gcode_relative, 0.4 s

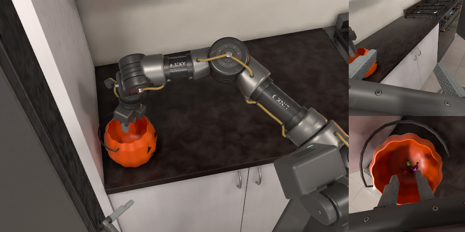R 685 -170 156, 21 3 -98, 14 -99 0, 32. L 391 107 271, -4 -96 -29, -89 16 -42, 110. Camera 52 378 1160, 40 -50 -77, -82 -57 -7

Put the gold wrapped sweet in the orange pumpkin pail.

T1 G91 G1 X25.0 Y-72.3 Z24.5 A1.2 B-8.1 C-0.6 S61.1
